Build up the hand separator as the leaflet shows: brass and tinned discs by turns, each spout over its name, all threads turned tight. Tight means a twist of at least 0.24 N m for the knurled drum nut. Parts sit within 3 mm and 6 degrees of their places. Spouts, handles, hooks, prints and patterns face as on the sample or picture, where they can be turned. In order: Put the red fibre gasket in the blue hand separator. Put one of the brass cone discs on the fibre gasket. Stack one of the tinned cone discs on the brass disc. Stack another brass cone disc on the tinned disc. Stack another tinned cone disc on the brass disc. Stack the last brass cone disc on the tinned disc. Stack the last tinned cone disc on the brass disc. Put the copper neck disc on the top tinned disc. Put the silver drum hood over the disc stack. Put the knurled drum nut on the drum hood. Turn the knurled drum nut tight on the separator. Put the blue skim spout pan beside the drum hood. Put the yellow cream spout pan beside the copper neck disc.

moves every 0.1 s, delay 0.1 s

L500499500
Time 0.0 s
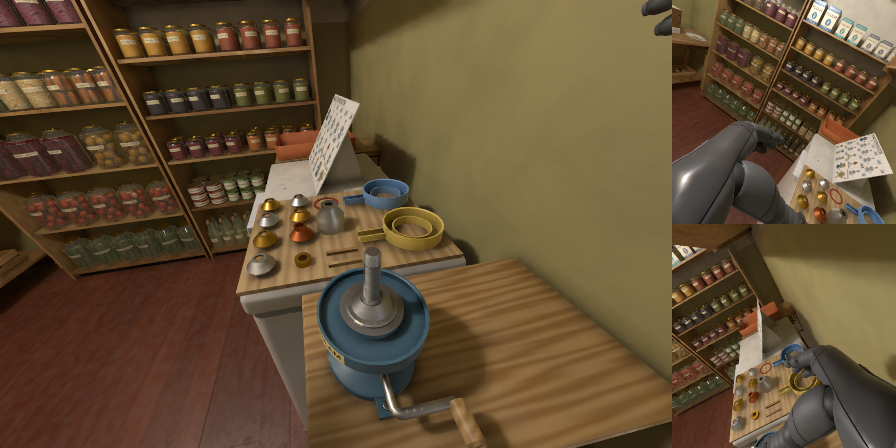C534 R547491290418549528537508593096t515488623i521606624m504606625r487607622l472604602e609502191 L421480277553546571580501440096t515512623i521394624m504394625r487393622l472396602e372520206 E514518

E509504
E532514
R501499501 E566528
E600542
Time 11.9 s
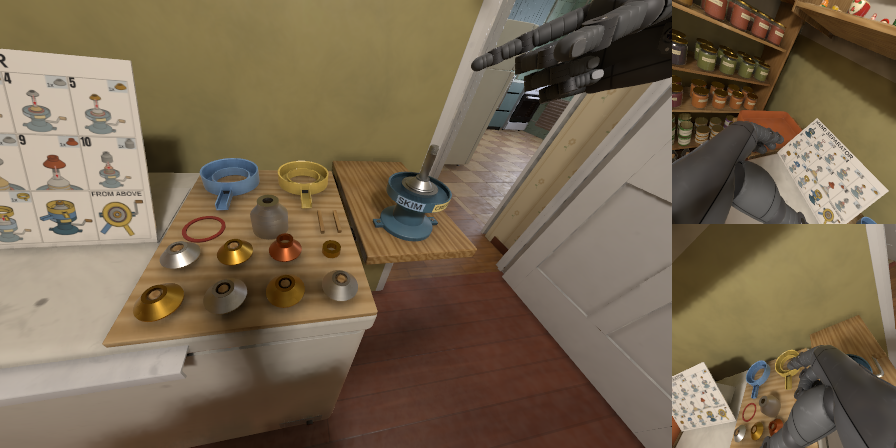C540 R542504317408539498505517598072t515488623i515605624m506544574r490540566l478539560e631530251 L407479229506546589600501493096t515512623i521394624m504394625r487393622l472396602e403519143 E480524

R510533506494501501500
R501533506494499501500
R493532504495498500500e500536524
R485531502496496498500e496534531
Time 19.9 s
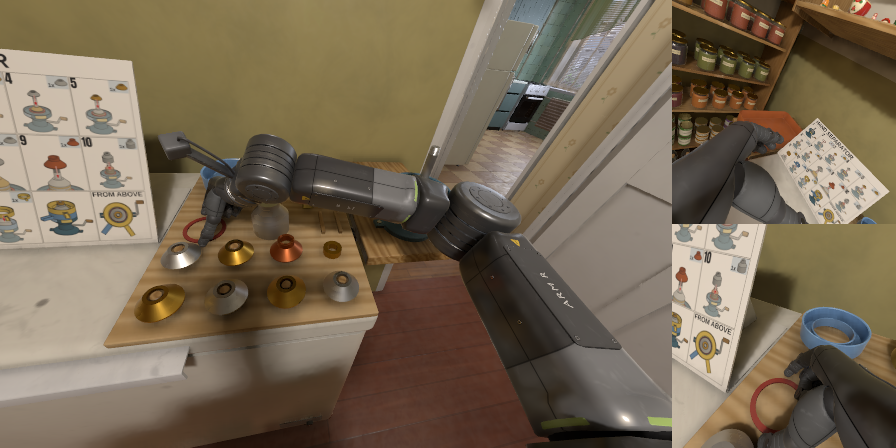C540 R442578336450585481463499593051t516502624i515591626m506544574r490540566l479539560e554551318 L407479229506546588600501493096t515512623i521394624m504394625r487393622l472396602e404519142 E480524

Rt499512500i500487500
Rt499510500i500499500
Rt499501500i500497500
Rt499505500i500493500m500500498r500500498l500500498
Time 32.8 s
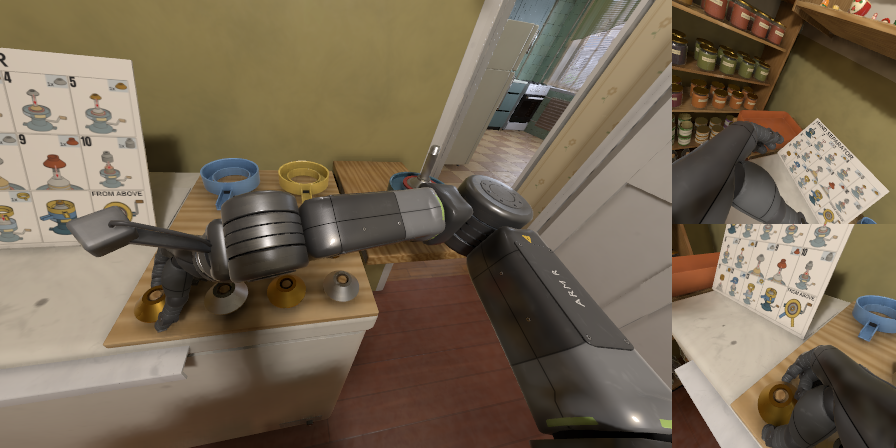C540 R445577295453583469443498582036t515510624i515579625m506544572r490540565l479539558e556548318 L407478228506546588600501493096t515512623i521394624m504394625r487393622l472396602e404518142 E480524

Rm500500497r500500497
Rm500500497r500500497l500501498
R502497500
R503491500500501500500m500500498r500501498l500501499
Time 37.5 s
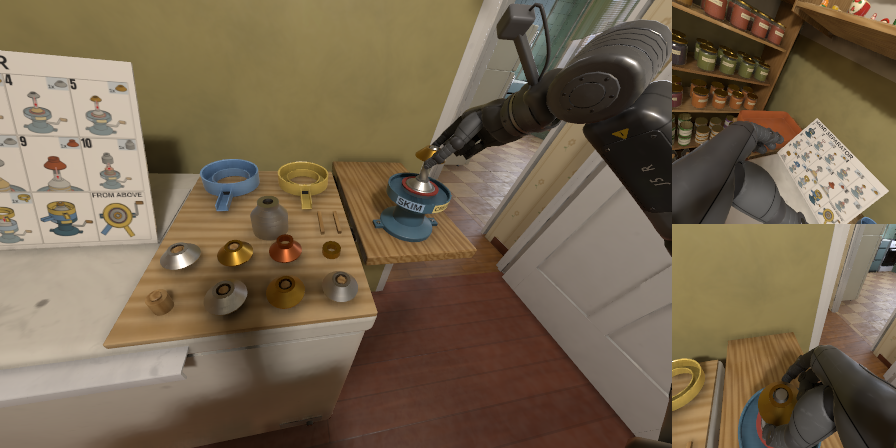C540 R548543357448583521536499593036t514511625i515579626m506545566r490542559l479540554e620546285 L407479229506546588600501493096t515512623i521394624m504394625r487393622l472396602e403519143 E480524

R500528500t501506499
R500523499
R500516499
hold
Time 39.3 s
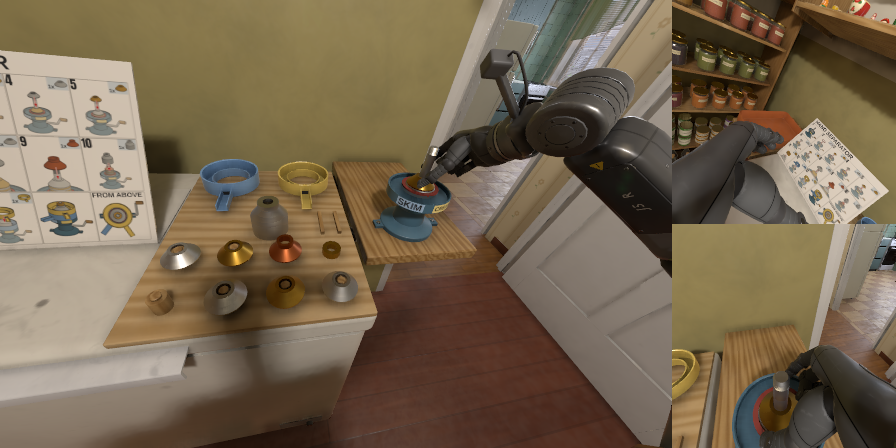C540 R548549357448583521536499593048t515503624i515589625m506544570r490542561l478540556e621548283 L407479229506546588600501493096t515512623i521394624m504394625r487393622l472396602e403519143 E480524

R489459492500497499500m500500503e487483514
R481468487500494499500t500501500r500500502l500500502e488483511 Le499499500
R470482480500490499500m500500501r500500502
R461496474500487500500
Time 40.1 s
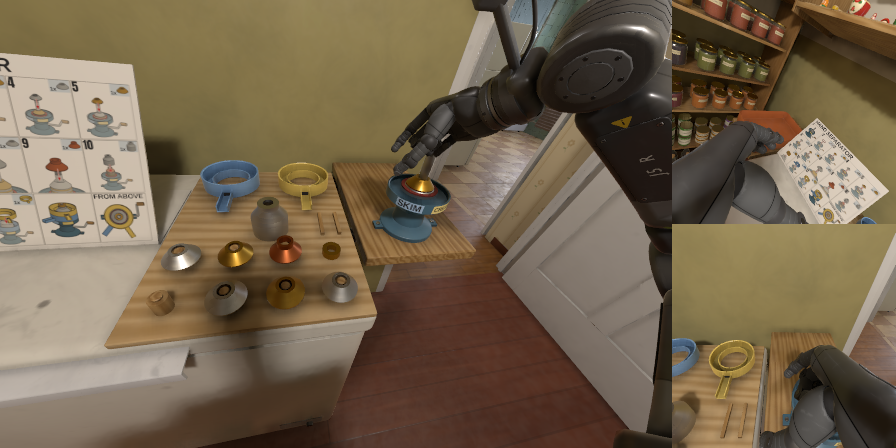C540 R526538342446584508512498599048t515503624i515590625m506544574r490541566l479539559e613541292 L407479229506546588600501493096t515512623i521394624m504394625r487393622l472396602e403519143 E480524

R450513466500483500500e485494514
R450514466500483500500e481493515
R450514467500483500500
R450513467500483500500
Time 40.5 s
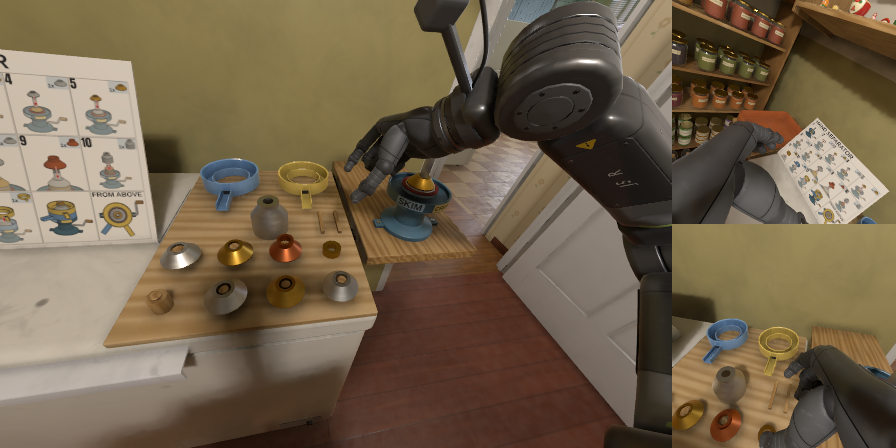C540 R507543328446584496490498599048t515503624i515590625m506544574r490540566l478539560e607539297 L407478229506546588600501493096t515512623i521394624m504394625r487393622l472396602e403519143 E480524

R450514466499483500500
R450514466500483500500
R450514466500483500500
R451514467500484500500e460496519
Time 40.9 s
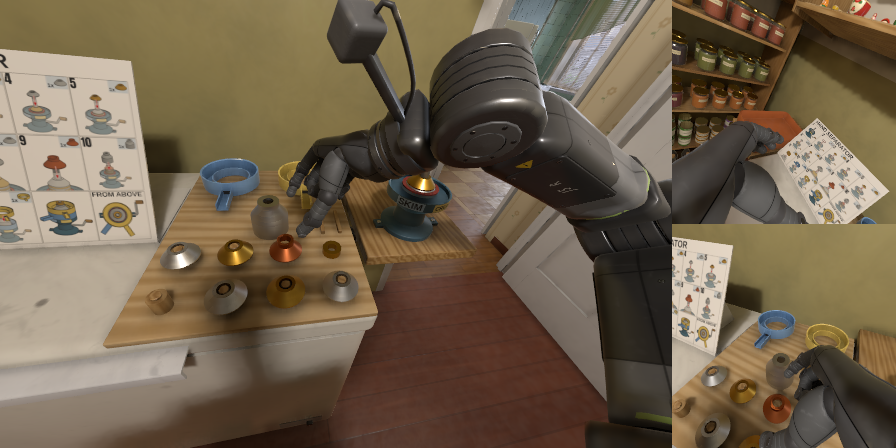C540 R487549314449584483467499594048t515503624i515590625m506544574r490540566l478539560e596538305 L407478228506546588600501493096t515512623i521394624m504394625r487393622l472396602e403519143 E480524

R454519469500485500500e463500517
R459524472500486500500e466505515
R469532478500489500500e474511512
R480537485500493500500
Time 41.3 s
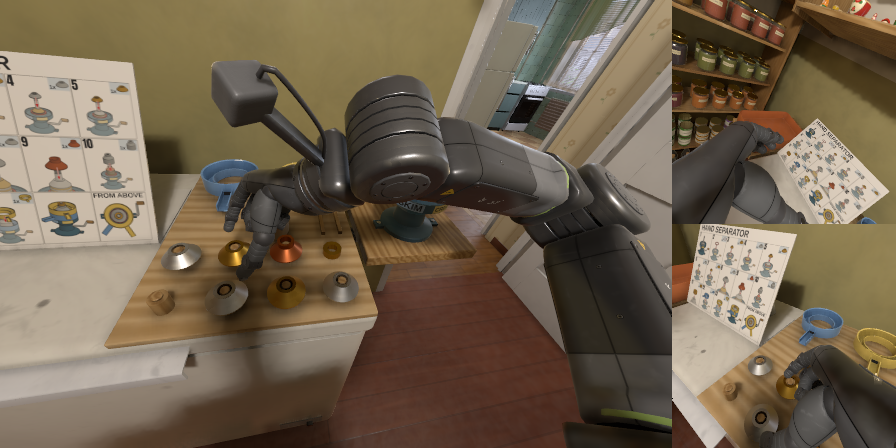C540 R469559301454585473448499585048t515503624i515590625m506544574r490540566l478539560e578539313 L407479229506546588600501493096t515512623i521394624m504394625r487393622l472396602e404519143 E480524

R491534492500497501500
R497525497
R500513499500499501500
R501505500
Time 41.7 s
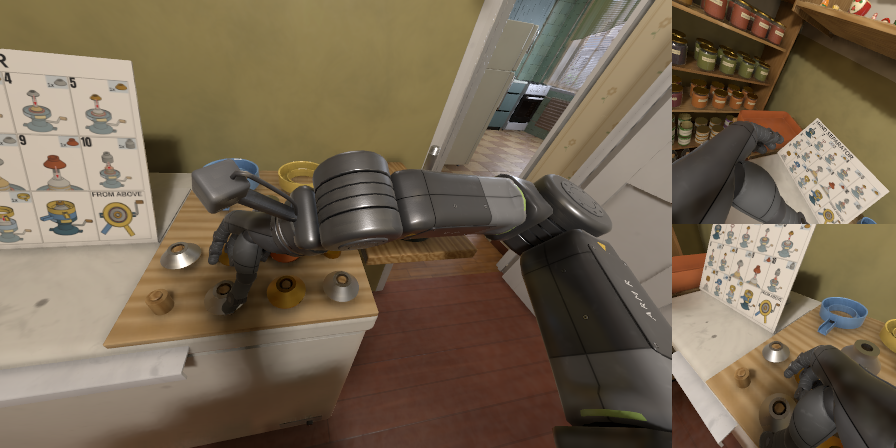C540 R466569299454584471445499584048t515503624i515590625m506544574r490540566l478539560e576544315 L407479229506546588600501493096t515512623i521394624m504394625r487393622l472396602e404519143 E480524

hold
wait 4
R502499500
R503499500
hold
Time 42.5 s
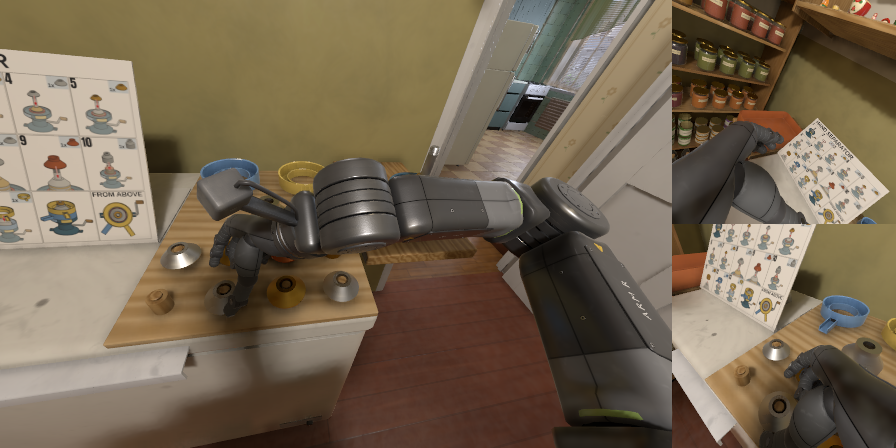C540 R466570299454584471445499583048t515503624i515590625m506544574r490540566l478539560e577545315 L407479229506546588600501493096t515512623i521394624m504394625r487393622l472396602e404519143 E480524

hold
hold
R500502499
R500506499
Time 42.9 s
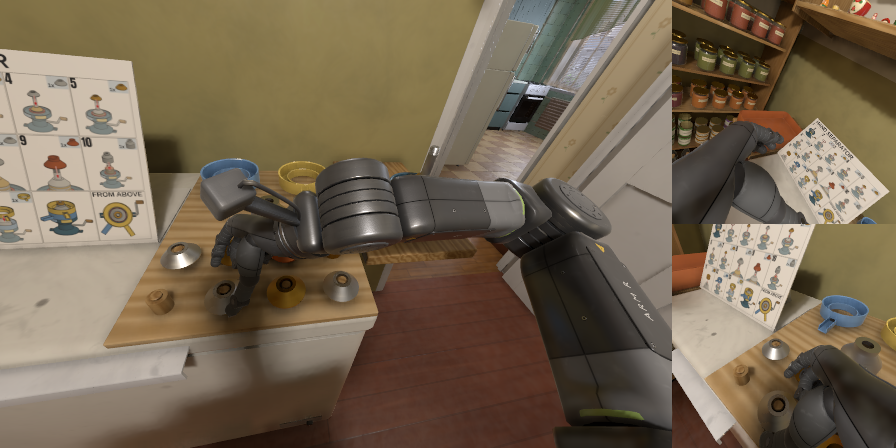C540 R466570299454584471445499583048t515503624i515590625m506544574r490540566l478539560e577545315 L407479229506546588600501493096t515512623i521394624m504394625r487393622l472396602e404519143 E480524

R501511499
R501513499
R501512499
R501510499
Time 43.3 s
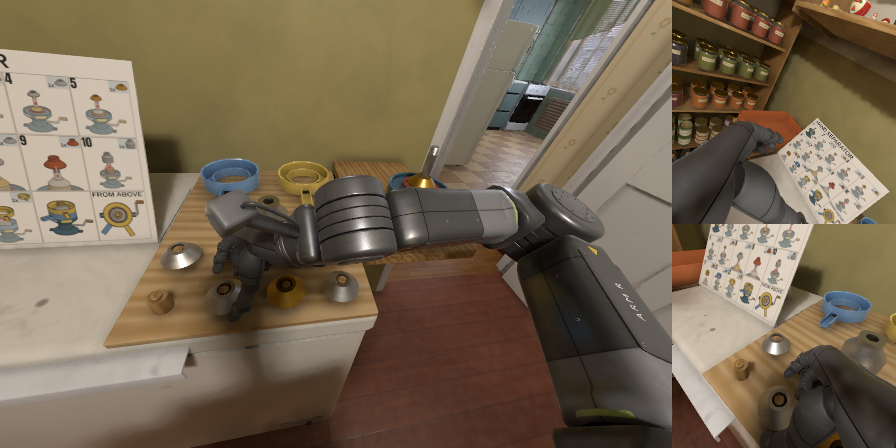C540 R466574299454584471445499583048t515503624i515590625m506544574r490540566l478539560e577547315 L407479229506546588600501493096t515512623i521394624m504394625r487393622l472396602e404519143 E480524

R501506500
R501502500
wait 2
Rt500507500i500494500
Rt500512500i500489500
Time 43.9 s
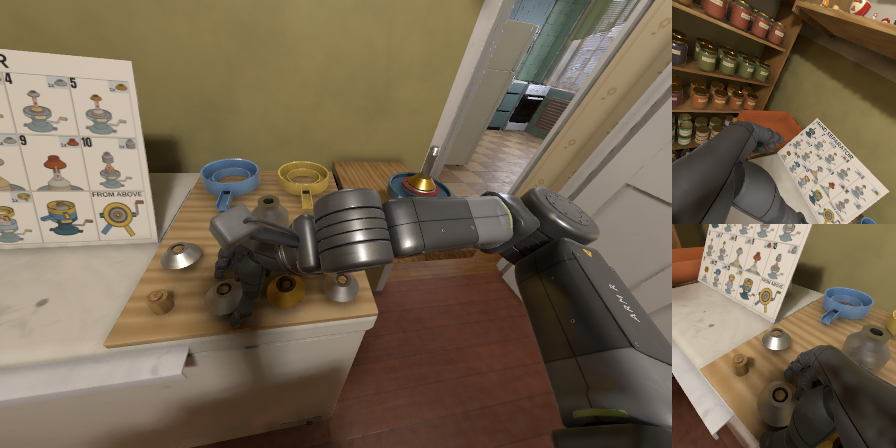C540 R466577299454584471445499583048t515503624i515590625m506544574r490540566l478539560e577549315 L407479229506546588600501493096t515512623i521394624m504394625r487393622l472396602e404519143 E480524

Rt500513500i500488500
Rt500502500i500498500
Rt501504500i501496500m500500498r500500498l501500498
Rm500500497r500500497
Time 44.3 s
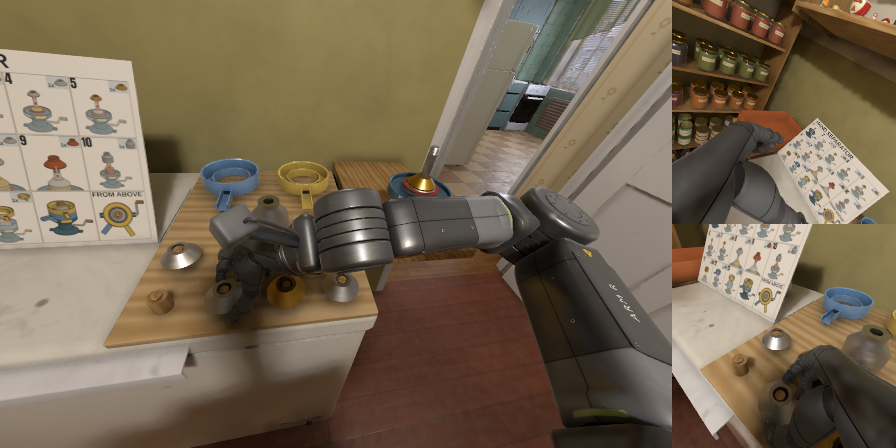C540 R466577299454584471445499583036t515512624i515582625m506544573r490540565l479539559e577549315 L407479229506546588600501493096t515512623i521394624m504394625r487393622l472396602e404519143 E480524

Rt500506500i500494500m500500497l501500497
Rm500500497r500500497
Rt500506500i500494500m500500497r500500497l500500498
Rm500500497l500500498
Rm500500497r500501498l500500498
R501498500
R501491500
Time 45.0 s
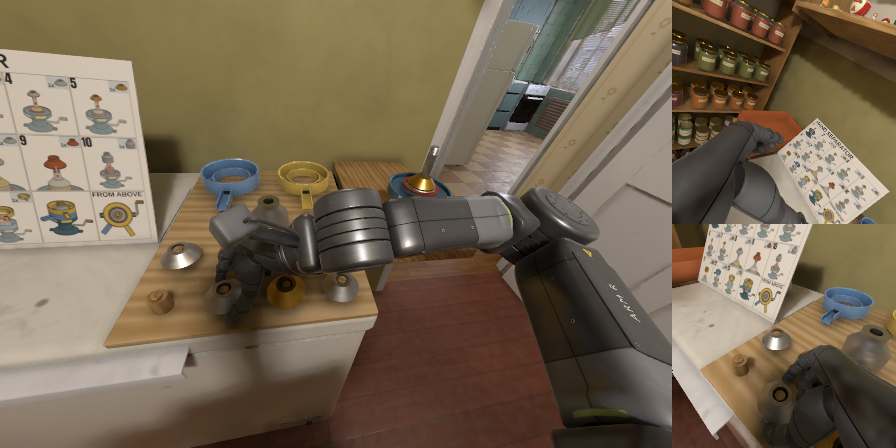C540 R466577299454584471445499583035t515512625i515581626m506544568r490540561l479540555e577549315 L407479229506546588600501493096t515512623i521394624m504394625r487393622l472396602e404519143 E480524

R502482501500501500500r500501499l500501499
R507470503500502500500
R513462507500504500500
R523461514500507500500
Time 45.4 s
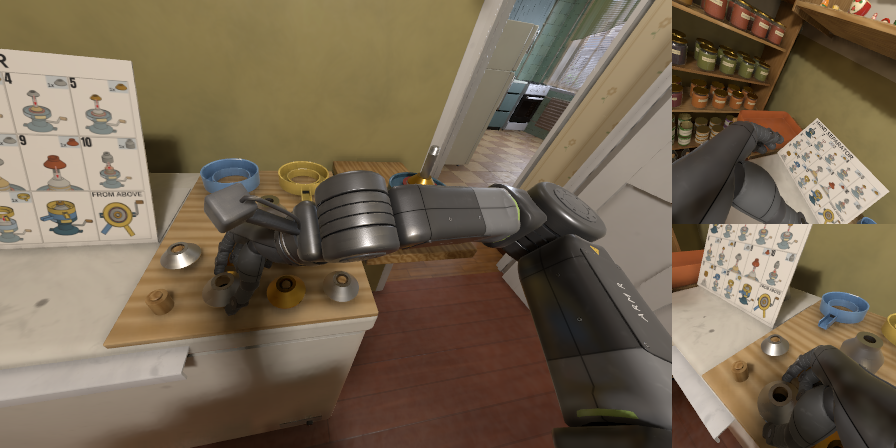C540 R467571299454584471446499584035t515512625i515581626m506544567r490542559l478540554e578546315 L407479229506546588600501493096t515512623i521394624m504394625r487393622l472396602e404519143 E480524

R532465520500510500500e528484487
R541472526500513500500e537489483
R545477529500515500500e537493481
R547480530500516500500e537498480
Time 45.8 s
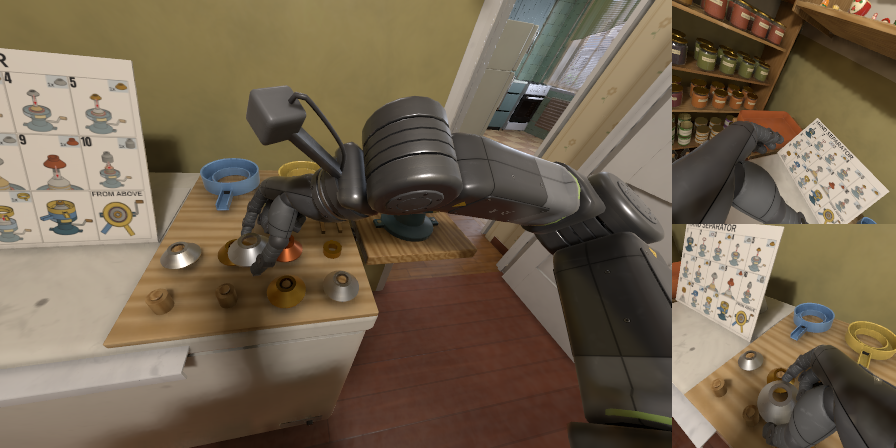C540 R478557307451584477457499590035t515512625i515581626m506544567r490542559l478540554e588539310 L407478228506546588600501493096t515512623i521394624m504394625r487393622l472396602e404519143 E480524

R548481531500516500500e534499479
R548482531500516500500
R548482531500516499500
R548481531500516499500
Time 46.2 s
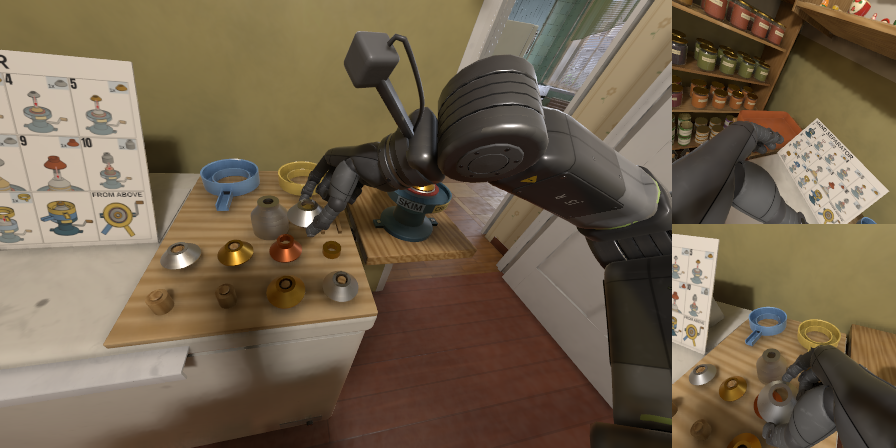C540 R496550319447584488477499597035t515512625i515581626m506544567r490542559l478540554e601539302 L407479229506546588600501493096t515512623i521394624m504394625r487393622l472396602e403519143 E480524

R547481531501515500500
R546482531501516500500
R547482531500516500500
R547481530500516499500e513499486
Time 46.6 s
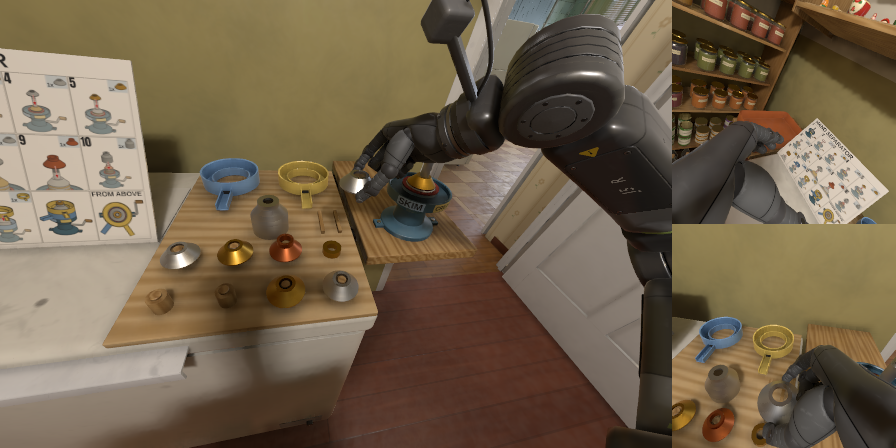C540 R514543332446584500498499600035t515512625i515581626m506544567r490542559l478540554e610541295 L407478228506546588600501493096t515512623i521394624m504394625r487393622l472396602e403519143 E480524

R546481530500516500500e512498487
R546481530500516500500
R546483531500516500500
R543485529500515499500
